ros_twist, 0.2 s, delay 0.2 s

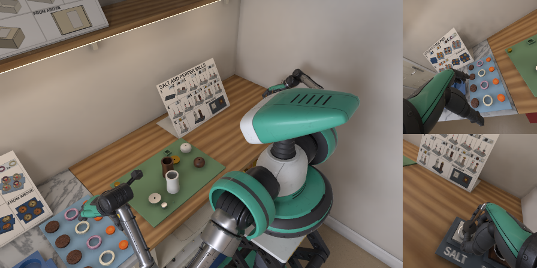R 434 -614 74, -6 34 -94, 99 17 0, 19, tips 18 23 107, 17 69 108, 6 45 63, -10 43 56, -22 42 51. L 342 480 239, 0 0 -100, -96 -26 0, 96, tips 15 12 123, 21 -106 124, 4 -106 125, -13 -107 122, -28 -104 102. Base. Camera -231 654 1037, 52 -55 -65, -73 -69 0

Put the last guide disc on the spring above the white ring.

right_twist: {linear: {x: 0.000, y: 0.000, z: 0.000}, angular: {x: 0.00, y: 0.00, z: 0.00}}
right_gripper: {position: 0.029}
right_thumb: {thumb_x: -0.007, thumb_y: -0.021, thumb_z: 0.003}
right_index: {index_x: -0.002, index_y: 0.031, index_z: -0.002}
right_middle: {middle_x: 0.000, middle_y: -0.003, middle_z: 0.020}
right_ring: {ring_x: 0.000, ring_y: -0.001, ring_z: 0.011}
right_little: {little_x: -0.003, little_y: 0.002, little_z: 0.006}
left_twist: {linear: {x: 0.000, y: 0.000, z: 0.000}, angular: {x: 0.00, y: 0.00, z: 0.00}}
left_gripper: {position: 0.096}
left_thumb: {thumb_x: 0.000, thumb_y: 0.000, thumb_z: 0.000}
left_index: {index_x: 0.000, index_y: 0.000, index_z: 0.000}
left_middle: {middle_x: 0.000, middle_y: 0.000, middle_z: 0.000}
left_ring: {ring_x: 0.000, ring_y: 0.000, ring_z: 0.000}
left_little: {little_x: 0.000, little_y: 0.000, little_z: 0.000}
cmd_vel: {linear: {x: 0.000, y: 0.000}, angular: {z: 0.00}}
